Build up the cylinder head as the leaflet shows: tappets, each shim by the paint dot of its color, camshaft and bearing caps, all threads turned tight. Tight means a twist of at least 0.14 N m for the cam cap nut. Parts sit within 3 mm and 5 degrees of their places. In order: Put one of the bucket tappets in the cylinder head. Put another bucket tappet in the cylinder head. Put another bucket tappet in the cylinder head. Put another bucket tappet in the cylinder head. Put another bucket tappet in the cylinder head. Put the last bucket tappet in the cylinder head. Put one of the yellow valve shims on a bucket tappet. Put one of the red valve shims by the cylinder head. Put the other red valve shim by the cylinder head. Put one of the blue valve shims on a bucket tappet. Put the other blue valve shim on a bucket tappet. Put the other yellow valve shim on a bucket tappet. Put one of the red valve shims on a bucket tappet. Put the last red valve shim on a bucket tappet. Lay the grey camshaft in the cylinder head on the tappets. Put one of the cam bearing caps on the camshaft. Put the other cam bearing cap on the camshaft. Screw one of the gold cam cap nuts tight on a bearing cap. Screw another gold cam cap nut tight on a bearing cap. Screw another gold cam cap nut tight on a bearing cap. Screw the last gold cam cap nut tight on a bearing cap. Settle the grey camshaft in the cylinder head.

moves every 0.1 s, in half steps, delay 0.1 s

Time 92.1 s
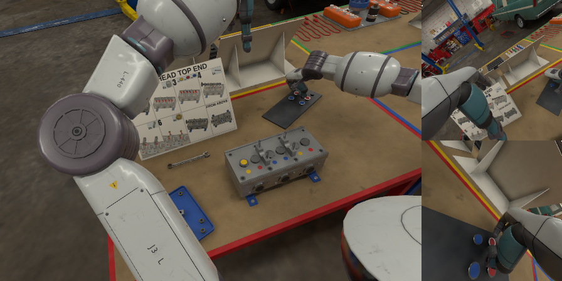C548 R590683488526596511462500592009t524537633i526578635m509554593e669619379 L515578423500600500533500406119t522514652i530370654m506370654e454564314

Rt500499500
Ri500499500
Rt501501499i501499499m500500497
R500500500i500499499m500499496
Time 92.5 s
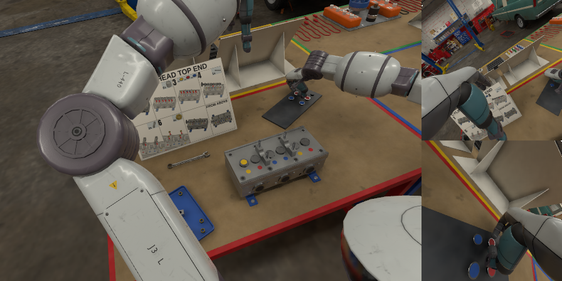C548 R590683488526596511462500592008t524537633i527576635m509554592e669619379 L515578423500600500533500406119t522514652i530370654m506370654e454564314

R500494500t501505499i501497499
R498486499i500497499m500500496
R497474494t500504499m500500496
R493462487i500496499m500500496e505478496
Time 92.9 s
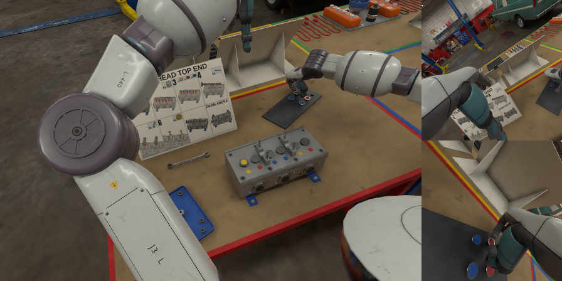C548 R590680488526596511462500592007t524538633i526576635m509554587e669618379 L515578423500600500533500406119t522514652i530370654m506370654e454564314

R483454473m500500496e505474496
R470450454e508474493
R461450438e512474491
R455448428i501496498m500501498e509476491
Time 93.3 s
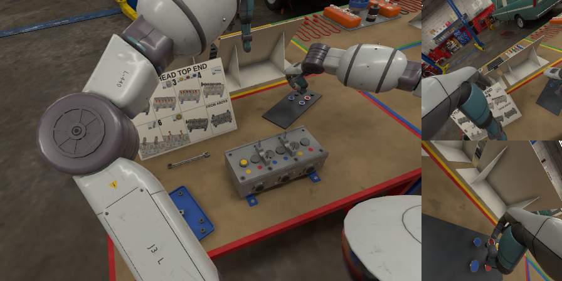C548 R585671480526596511462499592006t524538633i526576636m509554583e671614378 L515578423500600500533500406119t522514652i530370654m506370654e454564314

R451450422e507472492
R450452421e500474496
R450452421e494474499
R448456420e491474500
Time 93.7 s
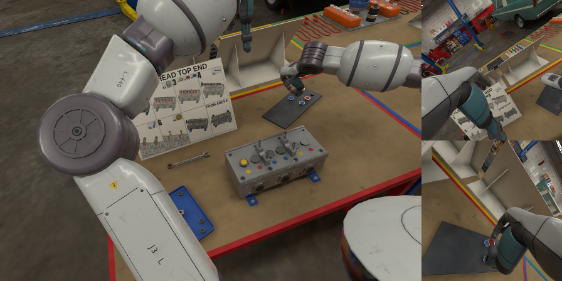C548 R575660463526596512462499592007t524538633i527576636m509555581e672608377 L515578423500600500533500406119t522514652i530370654m506370654e454564314

R446458419e486470501
R445466416e482476504
R445466416e479476505
R445472416e474474506
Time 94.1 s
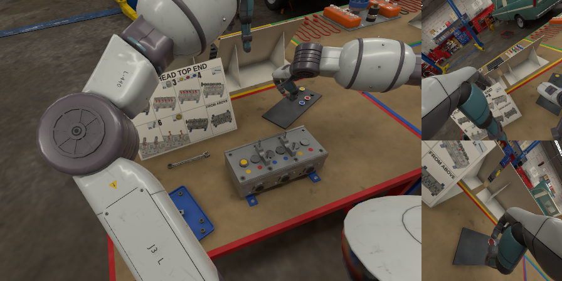C548 R564652445525596512462499592007t524538633i527576636m509555581e670603377 L515578423500600500533500406119t522514652i530370654m506370654e454564314

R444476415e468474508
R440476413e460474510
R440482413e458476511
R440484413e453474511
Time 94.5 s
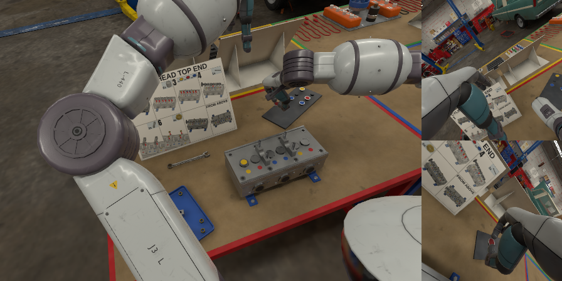C548 R550646424525596511462499592007t524538633i527576636m509555581e661596379 L515577423500600500533500406119t522514652i530370654m506370654e454564314

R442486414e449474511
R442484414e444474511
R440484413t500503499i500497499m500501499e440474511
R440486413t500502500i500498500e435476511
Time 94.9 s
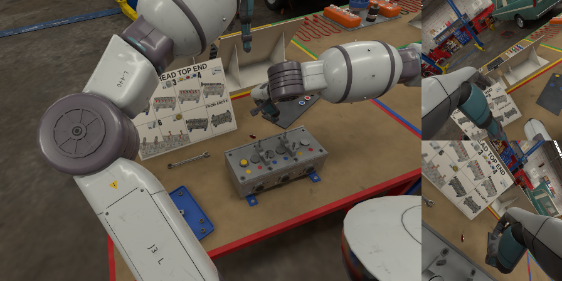C548 R539643407526596511462499592002t524541632i527572634m509555581e653592381 L515577423500600500533500406119t522514652i530370654m506370654e454564314

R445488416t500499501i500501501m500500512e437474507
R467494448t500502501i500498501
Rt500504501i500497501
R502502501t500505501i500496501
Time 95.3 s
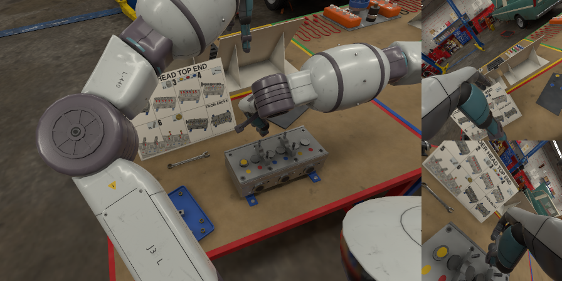C548 R530641393526596511462499592000t524542633i527571635m509554592e640587382 L514577422500600500533500406119t522514652i530370654m506370654e454564315

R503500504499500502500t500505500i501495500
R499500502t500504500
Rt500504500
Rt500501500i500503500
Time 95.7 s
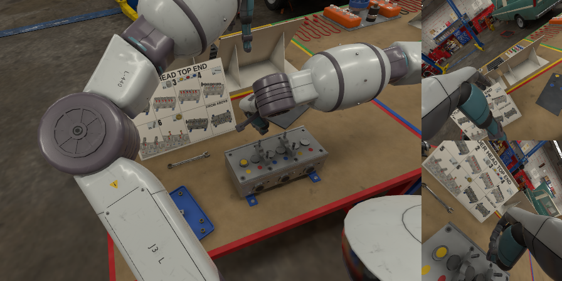C548 R530641393525596511462500592000t524548633i528566636m509555593e640587382 L515578423500600500533500406119t522514652i530370654m506370654e454564314

R505492507t500496500i499507500
R514482521t500492500i499509500
R525488538t500489500i498510500
R535502553t500490501i499510500
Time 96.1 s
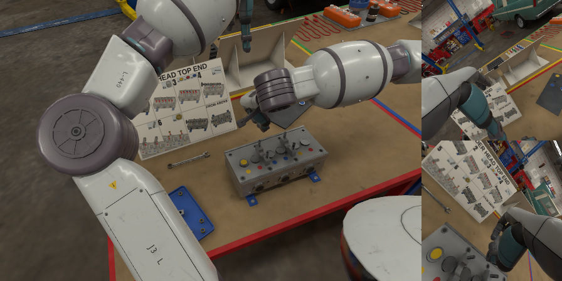C548 R532639398525596511462500592003t524541633i527575635m509555593e644588381 L515577423500600500533500406119t522514652i530370654m506370654e454564314

R537514554t500493500
R534518550e537516495
R532518551e535512494
R533518552
